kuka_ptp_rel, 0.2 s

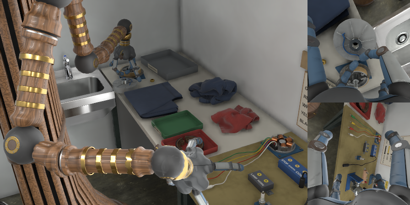R joints -49 -34 79 106 78 -82 -12, 461 -478 205, 48 55 -68, 88 -31 37, 195, tips 0 -110 179, 109 0 179, 0 109 179, -109 0 179. L joints 47 0 13 101 -4 -105 -31, 284 627 68, -10 -3 -99, -86 -50 10, 10, tips 0 15 163, 146 0 158, 0 -15 162, -143 0 160. Torso joints 580. Base. Camera 219 -1336 962, 10 87 -49, 99 -14 -5

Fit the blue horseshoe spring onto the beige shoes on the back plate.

L: PTP_REL {A1 -0.13, A2 -0.20, A3 -0.01, A4 -1.49, A5 -0.15, A6 1.52, A7 0.49}
L: GRIP(10.5)
